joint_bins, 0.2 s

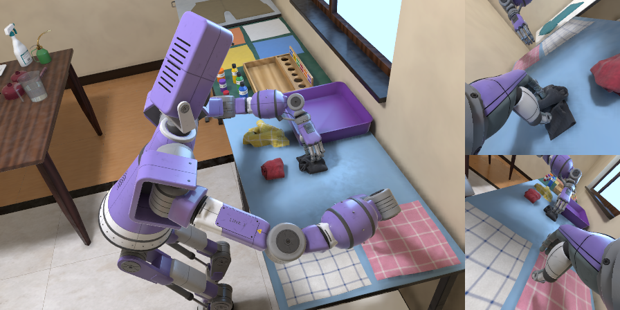R joints 93 25 -58 55 96 -83 -78, 585 -108 854, 0 0 -100, -17 99 0, 48, tips 15 15 124, 21 78 126, 4 79 125, -12 79 122. L joints 56 50 -25 80 93 -71 -69, 515 283 800, 7 -9 -99, -34 93 -11, 36, tips 15 -22 124, 21 -72 125, 4 -72 125, -13 -73 122. Torso joints 405. Base. Camera 302 -881 1876, -6 75 -66, 99 -3 -13

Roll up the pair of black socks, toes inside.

128 128 128 128 128 128 128 128 128 128 128 128 128 128 128 128 128 128 128 128 131 130 125 133 122 126 136 109 128 129 128 128 127 128 128 127 128 128 127 128 128 128 128 128
